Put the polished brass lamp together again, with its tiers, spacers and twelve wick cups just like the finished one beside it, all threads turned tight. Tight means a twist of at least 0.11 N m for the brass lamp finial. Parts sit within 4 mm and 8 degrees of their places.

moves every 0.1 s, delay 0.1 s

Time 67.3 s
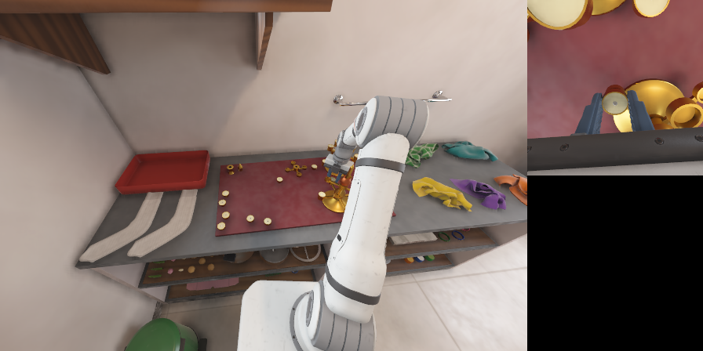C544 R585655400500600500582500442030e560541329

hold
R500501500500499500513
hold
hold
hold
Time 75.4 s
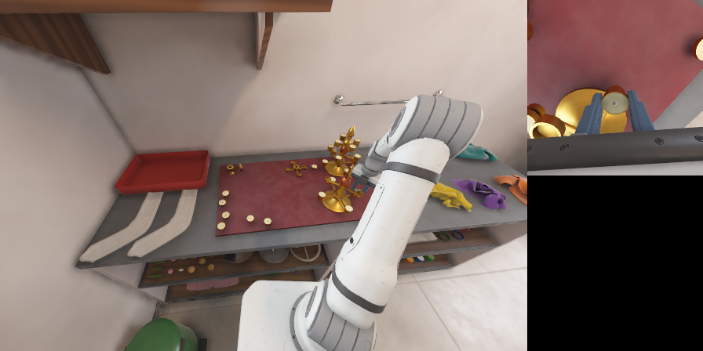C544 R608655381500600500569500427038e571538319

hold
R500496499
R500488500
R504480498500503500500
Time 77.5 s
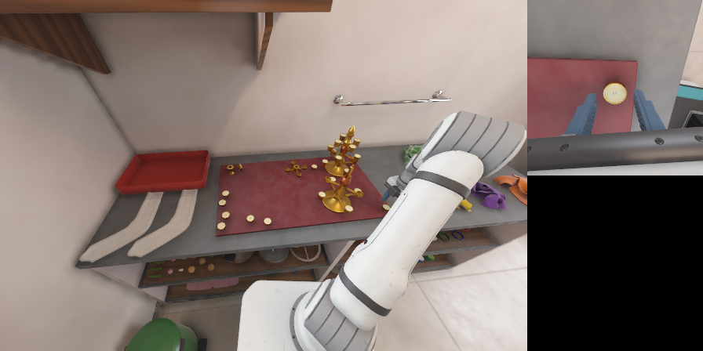C544 R639662366500600500524500403046e588544315

R500513501
R500507500
hold
hold
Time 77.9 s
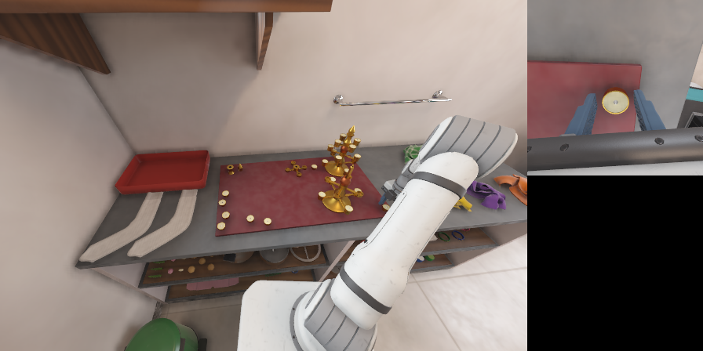C544 R639666366500600500524500403046e589546317

R500499499500501500460
R500500500500501500460
R500500500500500500460
hold
R500499500500500500463
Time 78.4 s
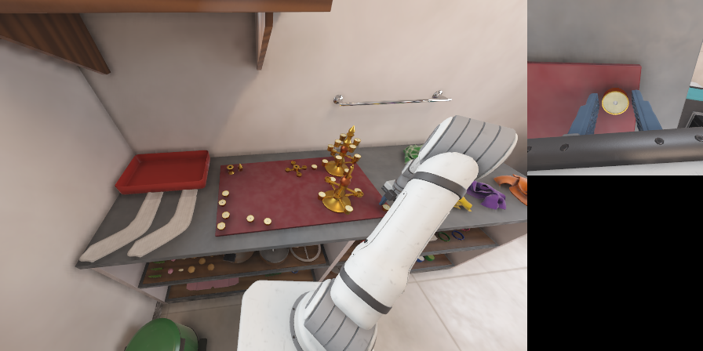C544 R639666366500600500523500403037e589546317

hold
R500498500
R499489500
R496478499501501500500
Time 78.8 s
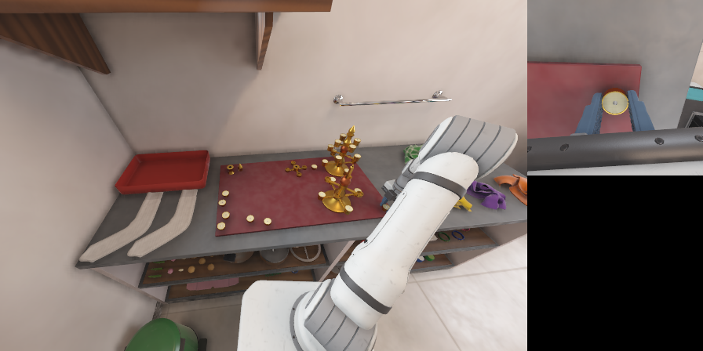C544 R639665366500600499523500403030e589545316

R486465499501503500500
R476458499500506500500
R467455501499508500500
R462457502499509500500
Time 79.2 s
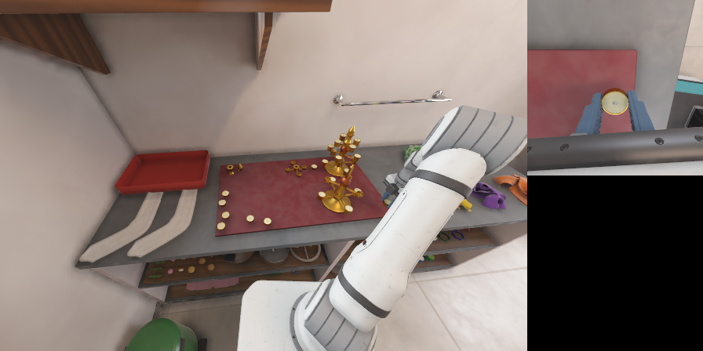C544 R634653366500600500519500402030e582538312

R459460504500508501500
R457464505500506501500
R453473504500504501500
R452484502500503500500
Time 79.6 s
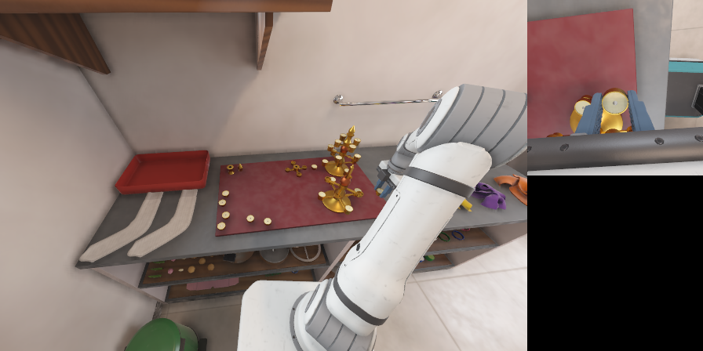C544 R618637367500600500508500400030e570529305

R460496500
R474504499500501501500
R488506500500501501500
hold
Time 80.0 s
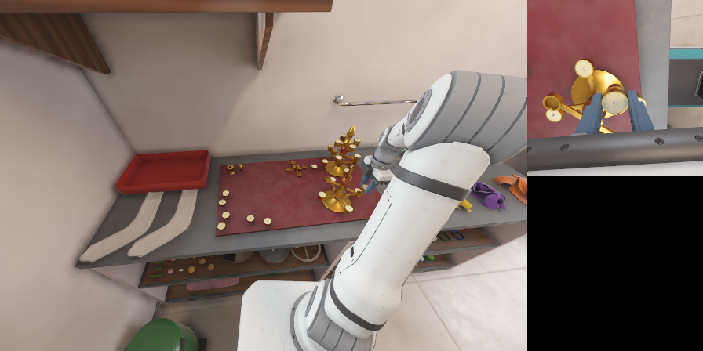C544 R602634368500600500506500400030e561525302

hold
hold
R500504500
R500509500
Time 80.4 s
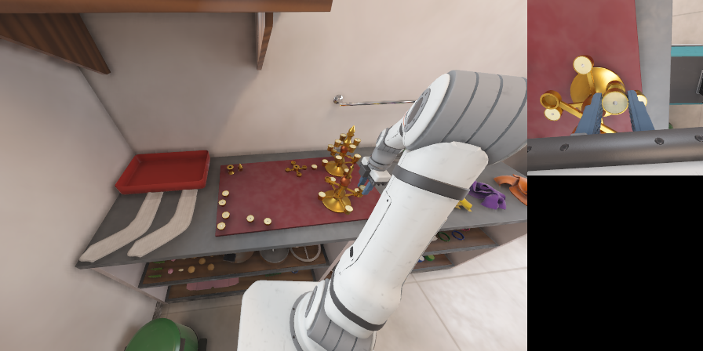C544 R601635368500600500505500400030e561525302

R500511500
R500509500
R500505499
R500503499
